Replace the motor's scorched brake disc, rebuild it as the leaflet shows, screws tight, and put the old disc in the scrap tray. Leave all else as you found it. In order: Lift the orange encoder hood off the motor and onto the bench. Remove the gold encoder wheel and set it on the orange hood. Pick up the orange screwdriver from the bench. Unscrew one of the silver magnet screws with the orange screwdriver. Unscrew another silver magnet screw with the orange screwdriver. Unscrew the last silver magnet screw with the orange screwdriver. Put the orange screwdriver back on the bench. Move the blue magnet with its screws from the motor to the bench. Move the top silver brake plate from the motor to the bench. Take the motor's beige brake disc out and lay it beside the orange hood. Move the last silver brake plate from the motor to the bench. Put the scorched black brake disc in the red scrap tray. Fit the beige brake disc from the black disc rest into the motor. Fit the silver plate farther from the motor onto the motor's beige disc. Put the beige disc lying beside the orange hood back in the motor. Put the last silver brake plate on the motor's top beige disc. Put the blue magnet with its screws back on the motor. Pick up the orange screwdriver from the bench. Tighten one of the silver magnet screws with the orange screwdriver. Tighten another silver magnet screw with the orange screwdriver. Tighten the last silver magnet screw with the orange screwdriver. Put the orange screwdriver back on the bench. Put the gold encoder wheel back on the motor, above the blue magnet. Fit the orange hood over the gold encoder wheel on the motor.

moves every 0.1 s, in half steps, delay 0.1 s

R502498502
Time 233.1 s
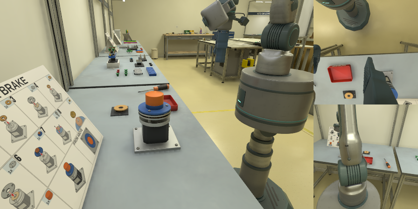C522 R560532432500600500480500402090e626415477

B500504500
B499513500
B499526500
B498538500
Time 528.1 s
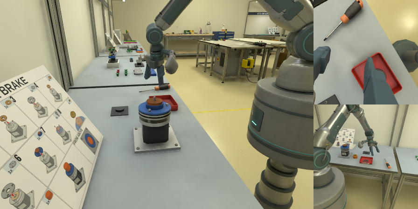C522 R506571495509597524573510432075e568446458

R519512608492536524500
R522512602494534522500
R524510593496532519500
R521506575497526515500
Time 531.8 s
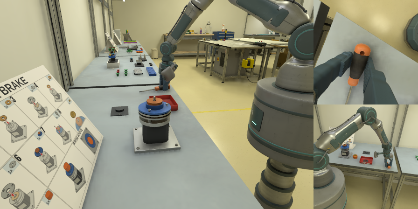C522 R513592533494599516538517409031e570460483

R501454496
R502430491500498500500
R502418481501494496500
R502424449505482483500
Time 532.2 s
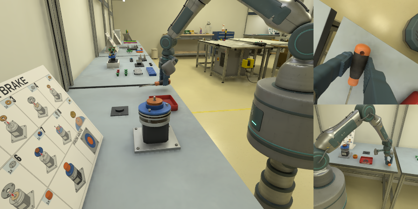C522 R513580532494599516540517410031e574452479

R502438416509468472500
R504446397515458462500
R509450392522452457500
R508446396528448458500
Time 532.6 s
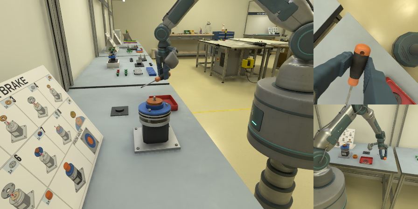C522 R514568512513595528568512428031e571444462

R503440404533446459500
R495434413536448464500
R487434421541450470500
R475432425542450477500
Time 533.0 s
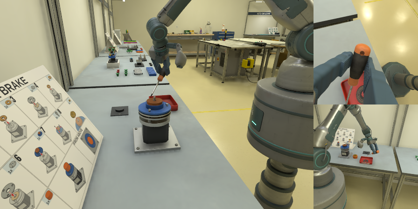C522 R512554493519579559593506463031e570439442

R467432427543450481500
R460430422542452488500
R455432417542454494500
R454436411540454498500
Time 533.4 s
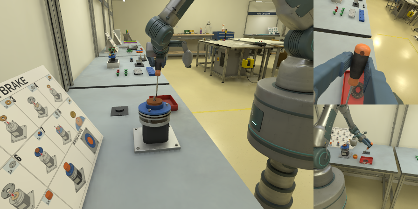C522 R504540475499554584600502500031e572437425

R453440405539454502500
R454442401538454505500
R457446396534456508500
R462450391531458512500
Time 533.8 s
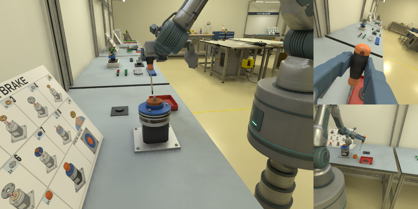C522 R493528453467529590594500534031e575436411

R468454388527458513500
R475458385525458513500
R483462383523460516500
R489470382520462517500
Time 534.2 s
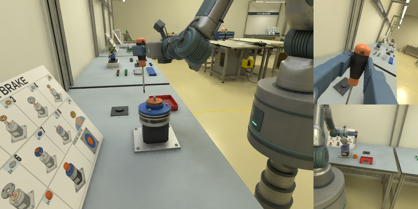C522 R487519427439507579579500562031e578437400

R494484389517464515500
R502520426510476510500
R506554466505488505500
R506556491502496500500
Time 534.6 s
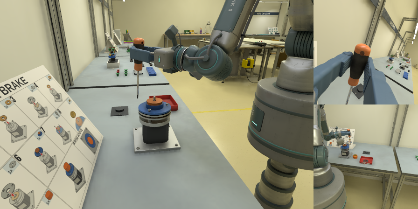C522 R487523409425495566566500575031e576443391

R509536496498500498500
R510514498
R506502501498500498500
hold
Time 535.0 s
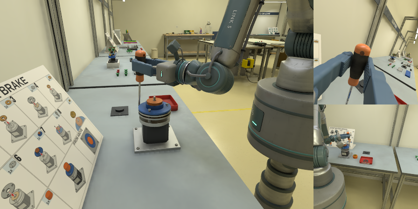C522 R488528408425497566566500575031e574446389

hold
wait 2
R503498504
R503498506
hold
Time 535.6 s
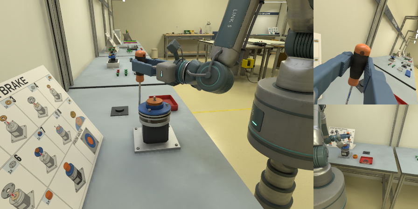C522 R488528409425497566566500575031e574446390

hold
hold
R504498501489500488500
R505498503477500474500
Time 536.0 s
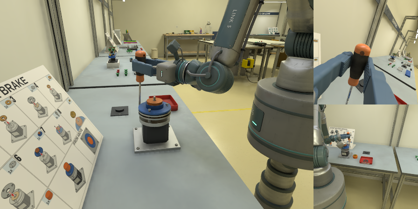C522 R488528409425501566566500575031e576444390

R507498503468500461500
R507502503462500454500
R506502499458500453500
R506502497456500452500
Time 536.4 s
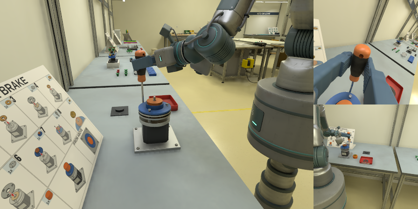C522 R488529410432539561566499575031e587431400

R507502496456500452500
R507500496456500454500
R506500497456500454500
R506498497454500454500
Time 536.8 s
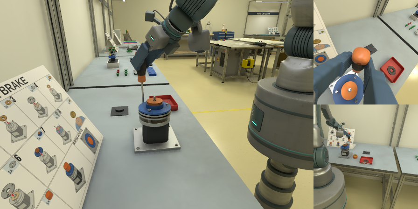C522 R489530409452576544566498575032e592425410

R507498496456500454500
R507498496456500454500
R507500495456500454500
R509496494456500454500
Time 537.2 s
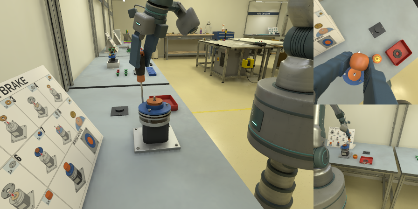C522 R489530408482597517566499575031e585427417

R506482497462496461500
R502462500472490473500
R502436502487478488500
R510420498500466500500
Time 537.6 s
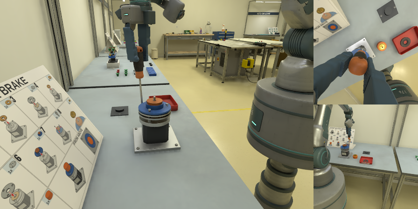C522 R489522408501600499559500581031e580431422

R524432487502450502500
R537456479500440502500
R537480479500448500500
R532492486500464500500
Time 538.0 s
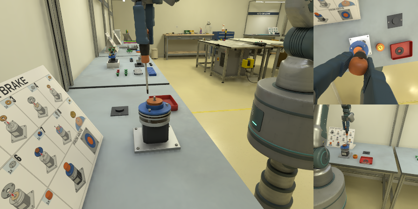C522 R495512404500600500524500597031e587426421

R519498492500482500500
hold
hold
hold
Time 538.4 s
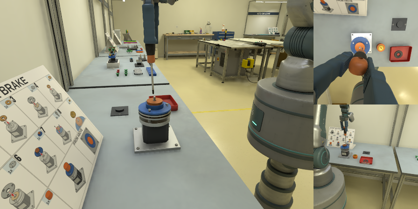C522 R497512403500600500516500599031e588425420

R493502516501500504500
R483510526501500506500
R482526524501500506500
R491536516
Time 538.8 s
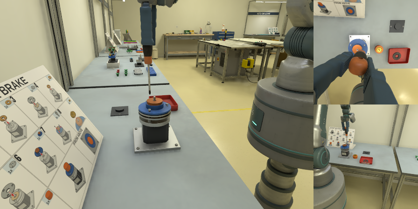C522 R494516407497600500516500599031e587426421

R500532508
R503520504
R502508502
hold
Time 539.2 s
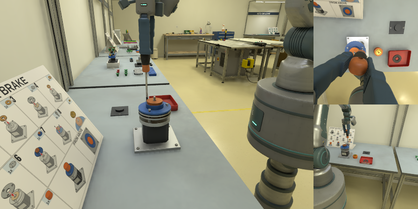C522 R493521407496600501516500599031e585427421

hold
R506502499500530500500
R509502496500564500500
R513502493500588500500
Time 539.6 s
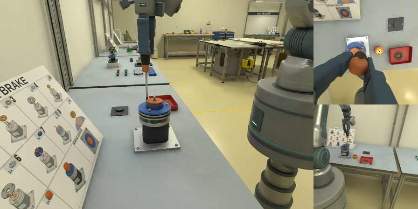C522 R494521407497600502538500592031e586427421

R513500491500600500500
R510500490500606500500
R508500488500608500500
R506500487500608500500
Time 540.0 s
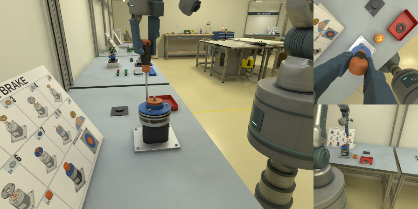C522 R495521404499600504592500538031e585427419

R504500487500608500500
R500500488498608500500
R496500489498608500500
R494500491500608500500
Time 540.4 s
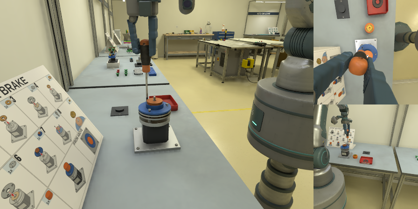C522 R495521401502600503591500459031e583429418

R492500491500610500500
R491500496500610502500
R489500498500608502500
R490500500500608502500
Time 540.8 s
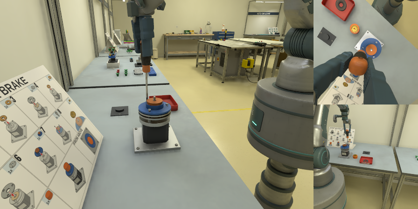C522 R492521400504600501531500405031e580431418

R489500504500608500500
R489500506500608500500
R492500510500608500500
R494500511500608502500
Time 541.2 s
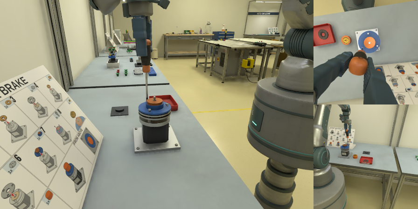C522 R489521401503600498452500412031e578432419

R496500513502608502500
R497500515502608500500
R499500516500608500500
R503500516500610500500
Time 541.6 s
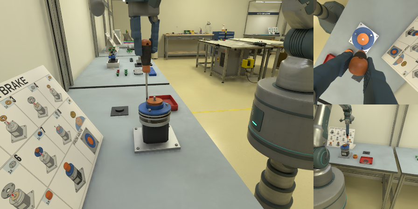C522 R488521404501600496403500475031e579432421

R507500515502610500500
R509500513502608500500
R513500512502606500500
R514500511500608500500
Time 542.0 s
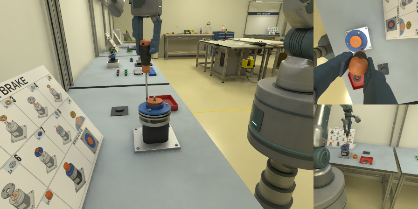C522 R489521406497600497416499554031e581430422

R514500509500600498500
R509500506500562498500
hold
R504500501
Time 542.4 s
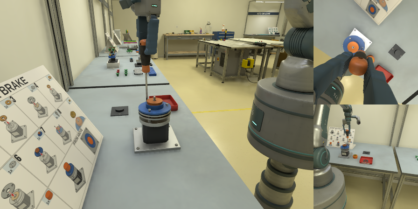C522 R490521408497600498451500587031e583428422

R504500501500500500500
hold
hold
R502496500
